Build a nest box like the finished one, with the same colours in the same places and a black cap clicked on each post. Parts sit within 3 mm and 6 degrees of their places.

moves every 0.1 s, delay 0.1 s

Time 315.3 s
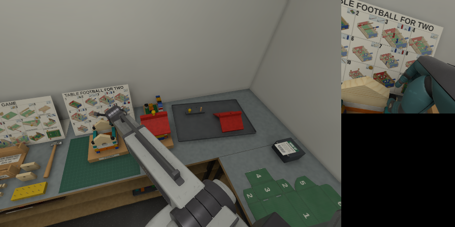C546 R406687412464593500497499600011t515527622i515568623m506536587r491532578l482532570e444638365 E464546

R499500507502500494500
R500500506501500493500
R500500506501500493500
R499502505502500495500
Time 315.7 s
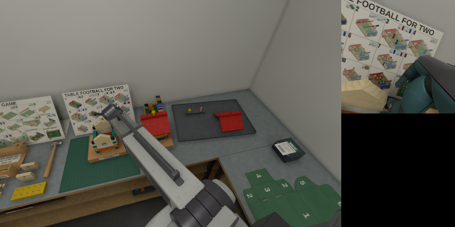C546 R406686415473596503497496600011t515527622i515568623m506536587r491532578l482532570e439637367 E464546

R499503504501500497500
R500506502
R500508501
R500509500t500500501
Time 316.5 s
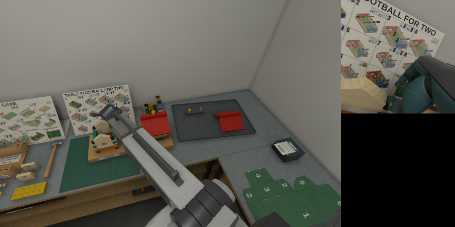C546 R407687416479598504497496600007t516530620i515568623m506536587r491532578l482532570e438637369 E464546

R499502502t498494503
R499499502
R500496500t499495502
R500496495
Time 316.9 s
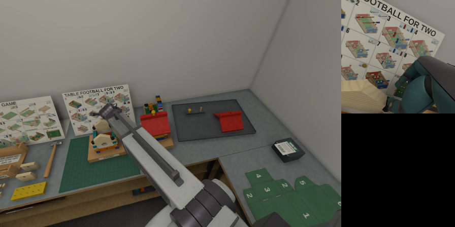C546 R407686417479598504498496600010t515528622i515568623m506536587r491532578l482532570e438635368 E464546

R500498491t500499500
R500501489t501502499
R500504490
R500508493
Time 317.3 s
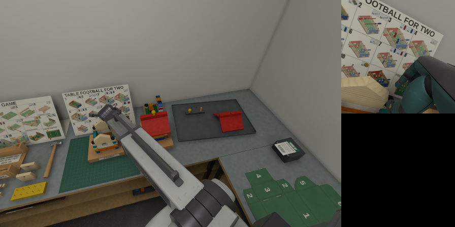C546 R406687412479598504497495600012t514525623i515568623m506536587r491532578l482532570e437637365 E464546

R500510497t500504499i500499500
R500510499t500506500i500496500
R500509500
R500506501t500505500i501496500
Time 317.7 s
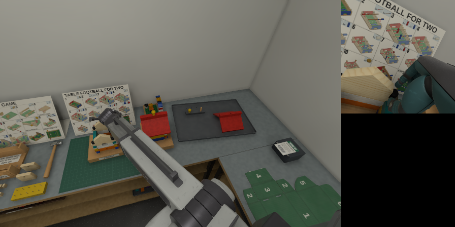C546 R405691410479598504497495600008t515529622i515567623m506536587r491532578l482532570e437640363 E464546

Rt500504500i501496500
R501500501t500502499i500498500
Rt501506498i501494499m500499499r500499498l501500499
Rt501510496i501490498m500498496r500499496l501499496
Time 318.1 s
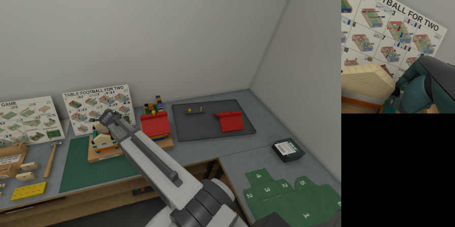C546 R406692410479598504497495600002t515533622i516563622m506536587r491532578l482532570e437641363 E464546

Rt501511496i502488497l502499496
R500499501t501512496i502488497m500498496r500499496l502499496
R500498501m501498496r500499496l502500496
R500498501t501512496m501498496r500499496l501499496
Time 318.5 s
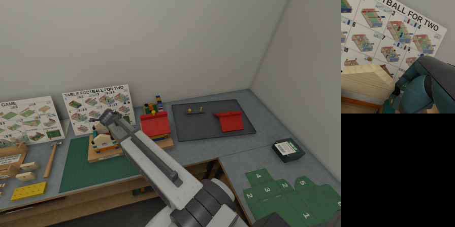C546 R406692410479598504497495600000t515534622i516562622m506534583r491531575l483531566e437641363 E464546

R501498501m501499496r500499496l501499496
Rm500499496r500499496l501499496
R500500500m500499496r500499496
Rm500499496r500499496l500500498
